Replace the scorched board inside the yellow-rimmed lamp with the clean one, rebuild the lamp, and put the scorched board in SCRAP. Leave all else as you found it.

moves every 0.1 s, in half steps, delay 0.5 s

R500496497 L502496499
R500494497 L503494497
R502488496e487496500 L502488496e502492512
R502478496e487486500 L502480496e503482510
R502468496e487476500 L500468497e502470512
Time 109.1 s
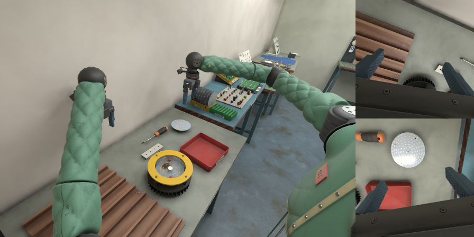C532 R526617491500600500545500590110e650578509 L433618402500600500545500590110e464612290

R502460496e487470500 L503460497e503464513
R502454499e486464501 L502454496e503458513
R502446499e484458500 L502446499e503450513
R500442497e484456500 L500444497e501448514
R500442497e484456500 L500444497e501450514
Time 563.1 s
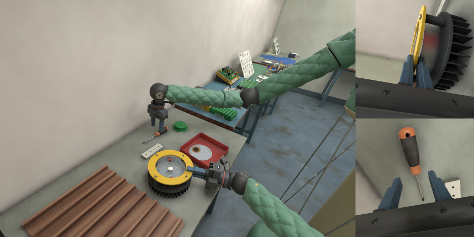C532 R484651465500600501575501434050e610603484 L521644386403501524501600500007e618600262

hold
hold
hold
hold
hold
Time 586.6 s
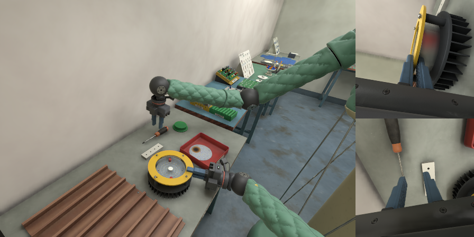C532 R486635444499600501584501446032e607602478 L521645386403501524501600500007e618600263

R509502387498484501500e476488429
R509500384498484501496e476484426
R511502383500484500500e475480425
R511502386500484500497
R509500390498484501500
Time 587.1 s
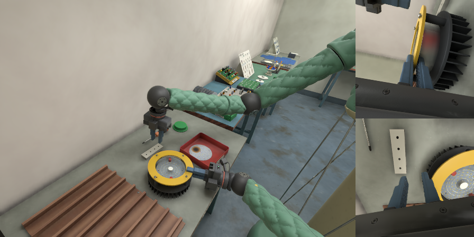C532 R488636413500600501591501459027e603602462 L521645386403501524501600500007e618600263

R508498393498486501500
R507500432500490500500
R504498476
hold
hold
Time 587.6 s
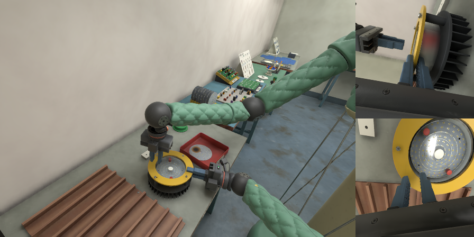C532 R490637382499600501596501473020e599600445 L521645386403501524501600500007e618600263

hold
hold
R504496505
hold
hold
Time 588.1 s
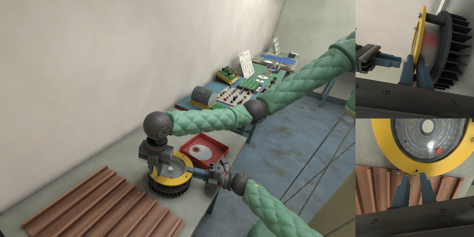C532 R490638373500600501597501477020e598598439 L521645386403501524501600500007e618600263

hold
hold
hold
hold
hold
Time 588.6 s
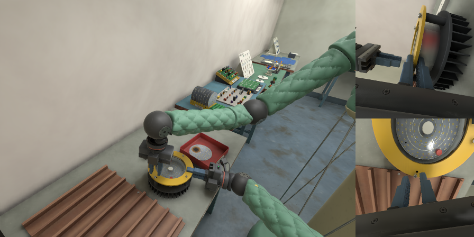C532 R490637374499600501597501477020e599599439 L521645386403501524501600500007e618600263

hold
hold
hold
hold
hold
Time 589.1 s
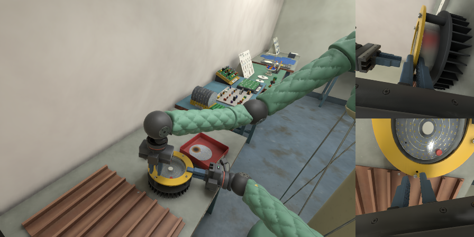C532 R490638374499600501597501477020e599599439 L521645386403501524501600500007e618600263

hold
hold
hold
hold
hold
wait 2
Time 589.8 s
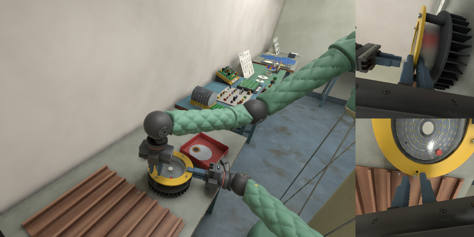C532 R490637374500600501597501477020e599599439 L521645386403501524501600500007e618600263

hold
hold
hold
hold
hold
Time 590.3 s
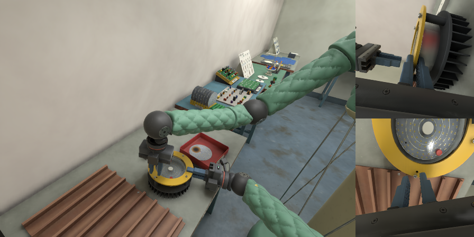C532 R490637374499600501597501477020e599599439 L521645386403501524501600500007e618600263

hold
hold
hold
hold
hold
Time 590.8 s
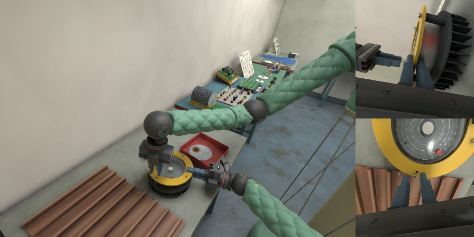C532 R490637374499600501597501477020e599599439 L521645386403501524501600500007e618600263

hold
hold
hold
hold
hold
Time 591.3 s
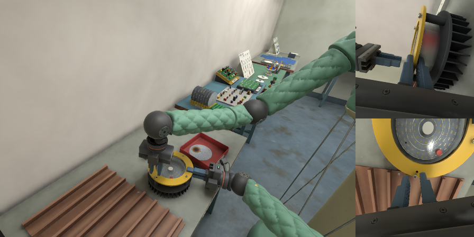C532 R490637374499600501597501477020e599599439 L521645386403501524501600500007e618600263

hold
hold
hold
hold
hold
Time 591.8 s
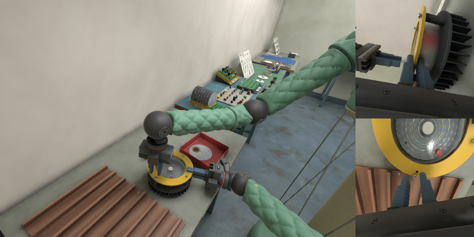C532 R490637374499600501597501477020e599599439 L521645386403501524501600500007e618600263

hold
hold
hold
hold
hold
